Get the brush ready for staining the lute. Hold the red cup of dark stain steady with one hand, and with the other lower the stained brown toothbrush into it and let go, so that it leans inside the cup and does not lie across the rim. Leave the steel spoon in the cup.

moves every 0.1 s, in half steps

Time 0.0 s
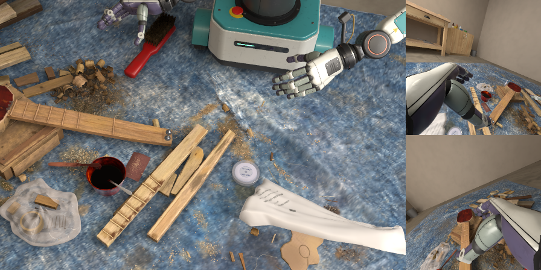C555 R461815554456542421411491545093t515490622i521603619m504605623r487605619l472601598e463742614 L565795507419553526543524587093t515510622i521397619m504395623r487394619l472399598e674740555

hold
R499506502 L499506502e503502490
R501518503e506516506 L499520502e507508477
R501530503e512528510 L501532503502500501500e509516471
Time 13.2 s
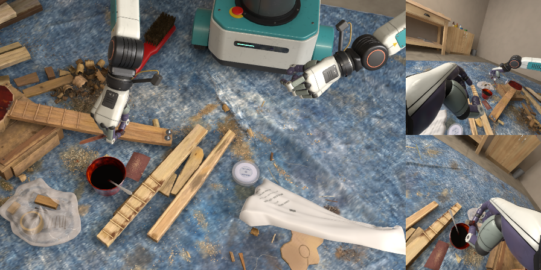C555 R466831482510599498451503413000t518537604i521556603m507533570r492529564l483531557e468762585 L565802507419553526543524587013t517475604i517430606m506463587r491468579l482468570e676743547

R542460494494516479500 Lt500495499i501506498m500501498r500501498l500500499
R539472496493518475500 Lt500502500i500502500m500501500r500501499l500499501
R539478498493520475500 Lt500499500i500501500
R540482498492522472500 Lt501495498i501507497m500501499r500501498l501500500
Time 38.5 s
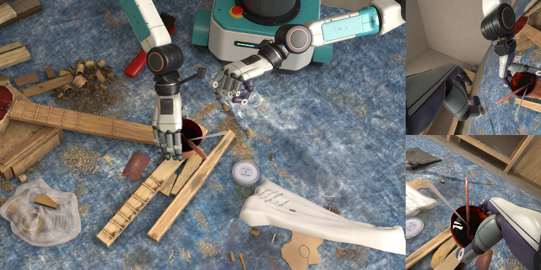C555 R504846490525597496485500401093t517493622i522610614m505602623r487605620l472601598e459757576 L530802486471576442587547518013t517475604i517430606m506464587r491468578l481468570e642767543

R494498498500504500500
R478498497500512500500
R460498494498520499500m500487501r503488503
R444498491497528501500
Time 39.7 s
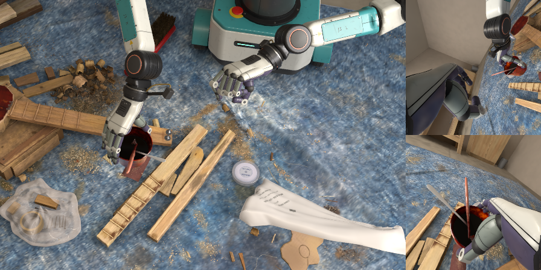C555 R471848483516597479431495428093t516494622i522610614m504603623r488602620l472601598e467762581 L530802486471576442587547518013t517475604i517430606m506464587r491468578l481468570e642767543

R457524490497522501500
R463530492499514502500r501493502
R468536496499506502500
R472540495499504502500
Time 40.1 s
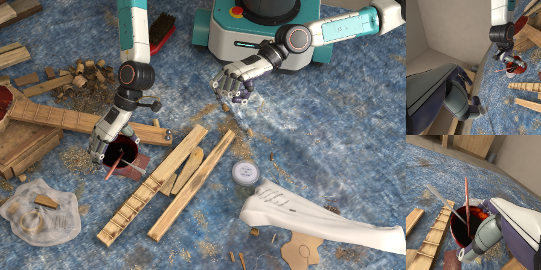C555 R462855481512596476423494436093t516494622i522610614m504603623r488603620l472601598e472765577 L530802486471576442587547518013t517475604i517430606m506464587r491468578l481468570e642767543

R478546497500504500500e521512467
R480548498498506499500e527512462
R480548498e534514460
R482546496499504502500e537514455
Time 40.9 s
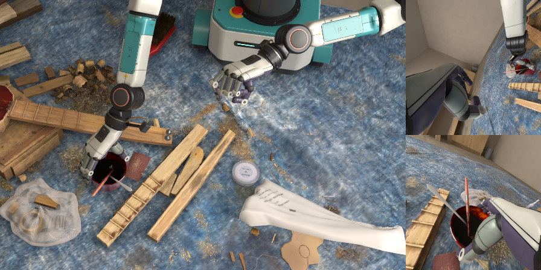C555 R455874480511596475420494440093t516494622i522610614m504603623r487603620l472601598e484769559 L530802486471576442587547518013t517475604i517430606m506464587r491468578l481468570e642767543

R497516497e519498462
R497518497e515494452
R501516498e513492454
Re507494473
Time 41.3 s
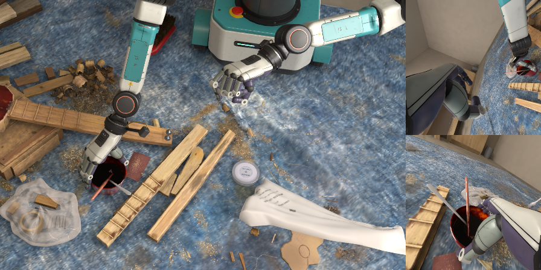C555 R454877479511596475420493441093t516494622i522610614m504603623r487603620l472601598e488768550 L530802486471576442587547518013t517475604i517430606m506464587r491468578l481468570e642767543

R501504503
hold
hold
hold
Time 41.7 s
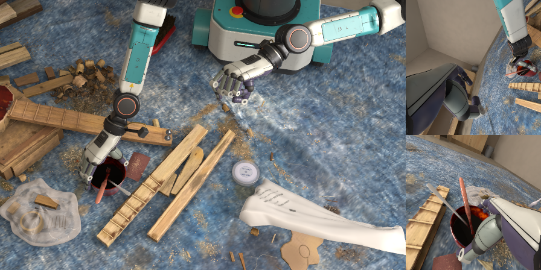C555 R454877479512596475420495441093t517493622i522610614m504603623r487603620l472601598e487767548 L530802486471576442587547518013t517475604i517430606m506464587r491468578l481468570e642767543

Rt498516502i499487504m501491501r501496501
Rt499503500i500497501m500498500r500499500
Rt499500500i500501500m500501500r500501500
R505502504t499500500l500501499
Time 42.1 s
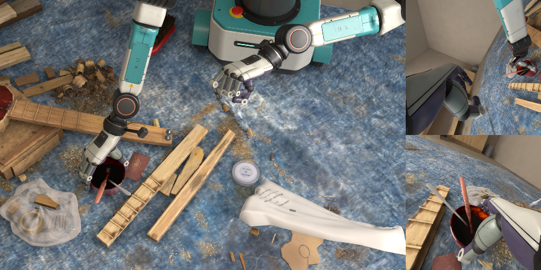C555 R454878479512596476420495441093t518492621i522613613m504604622r487604620l472601598e487767548 L530802486471576442587547518013t517475604i517430606m506464587r491468578l481468570e642767543

Rt499499500i499500500m500500501r500501500l500502499
Ri500499499m500500501
Rt498497500i500502497m500502499r501504498l500504497
R505500504499500502500t497491497i499508493m500507495r501506496l500508494
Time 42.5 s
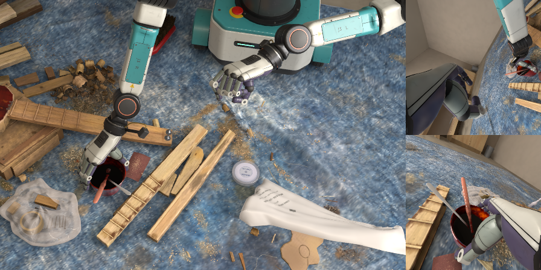C555 R454878479511596475420494441093t518490621i522614612m504608622r487607619l472604597e488767548 L530802486471576442587547518013t517475604i517430606m506464587r491468578l481468570e642767543

R504500501t501485493i499514489m500508493r501510493l500508494
R500498500t500483491i499514488m500514489r501511492l499509492
Rt499488493i500509492m500512491r500510492l498511489
Rt497492493i500504497m500510493r500510492l498508491
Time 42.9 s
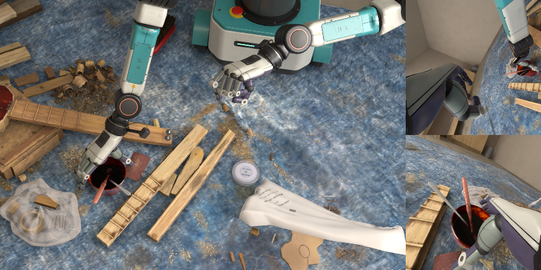C555 R455878479511596475420494441093t517471613i521629599m504621612r488620610l471615587e488767548 L530802486471576442587547518013t517475604i517430606m506464587r491468578l481468570e642767543

Rt498498496
Rt499498496l499502497
R502498501t499500498r500502499l500501499
R504492501l500500501
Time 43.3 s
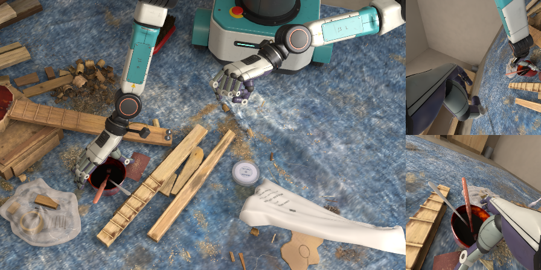C555 R455878479511596475420494441093t515468608i521630599m504626608r488626605l469621581e488768548 L530802486471576442587547518013t517475604i517430606m506464587r491468578l481468570e642767543

R499484504e507518551
R491476503e501514551
R492478504e490506543
R496470505i500499502e475502551
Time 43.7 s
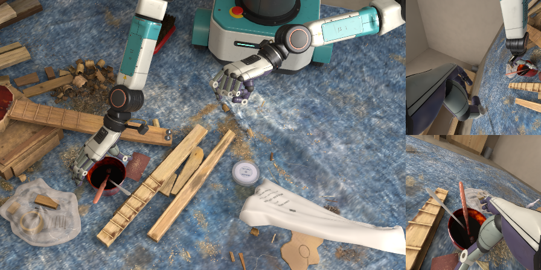C555 R454874480511596475420494441093t514469609i521630599m504626608r488627605l469620582e488770558 L530802486471576442587547518013t517475604i517430606m506464587r491468578l481468570e642767543

R499458510i500498502e460496565
R503446516i500497503e455490574 L500498500
R509442524i500497503e459486577
R519436533i500497503e463484583
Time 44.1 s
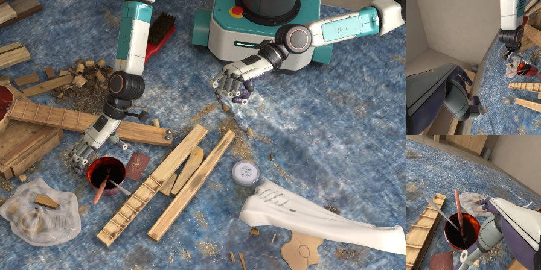C555 R454863483510596476420494441093t514469609i521628602m504626608r488627605l469620582e479769574 L530802486471576442587547518013t517475604i517430606m506464587r491468578l481468570e642767543

R528428545i500497502e468478588
R530426550t501499499e473474586
R529428547e476472576
R523442539
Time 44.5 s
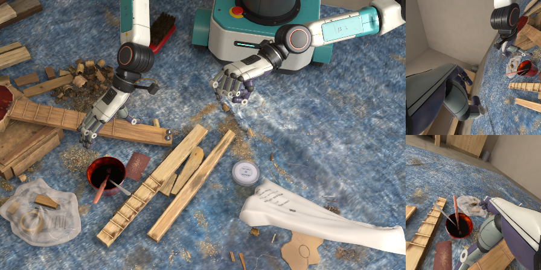C555 R461847494510596476420494441093t514469609i521625604m504626608r488627605l469620582e472763593 L530802486471576442587547518013t517475604i517430606m506464587r491468578l481468570e642767543

R516458528
R508474515
R503488505
hold
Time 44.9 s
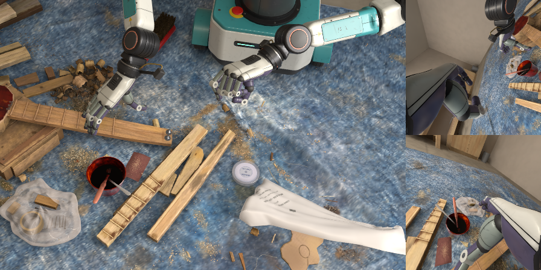C555 R463841498511596475420494441093t514469609i521625604m504626608r488627605l469620582e471761599 L530802486471576442587547518013t517475604i517430606m506464587r491468578l481468570e642767543

hold
hold
hold
hold
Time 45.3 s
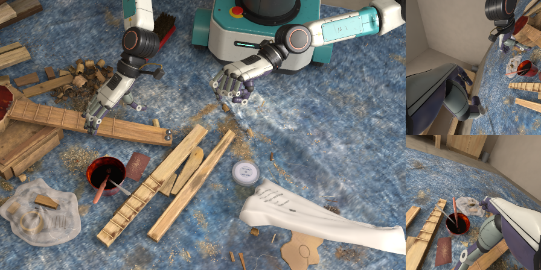C555 R463841498511596475420494441093t514469609i521625604m504626608r488627605l469620582e471761599 L530802486471576442587547518013t517475604i517430606m506464587r491468578l481468570e642767543

hold
hold
hold
hold
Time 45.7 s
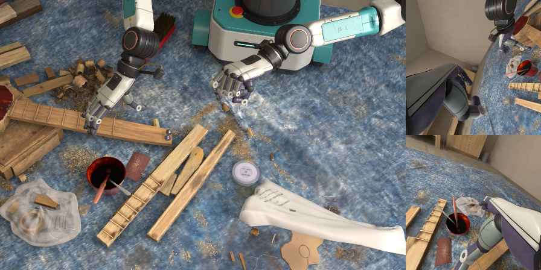C555 R463841498511596475420494441093t514469609i521625604m504626608r488627605l469620582e471761599 L530802486471576442587547518013t517475604i517430606m506464587r491468578l481468570e642767543

hold
hold
hold
hold
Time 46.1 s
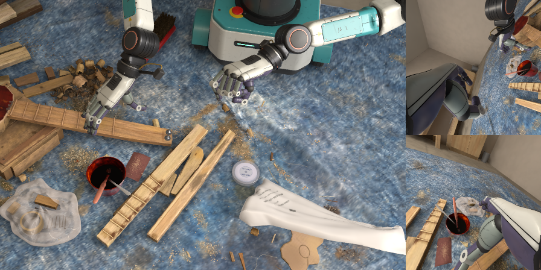C555 R463841498511596475420494441093t514469609i521625604m504626608r488627605l469620582e471761599 L530802486471576442587547518013t517475604i517430606m506464587r491468578l481468570e642767543

hold
hold
hold
hold
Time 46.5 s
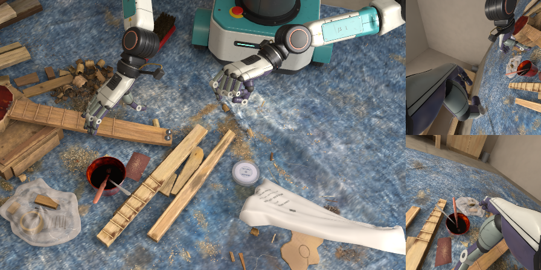C555 R463841498511596475420494441093t514469609i521625604m504626608r488627605l469620582e471761599 L530802486471576442587547518013t517475604i517430606m506464587r491468578l481468570e642767543

done
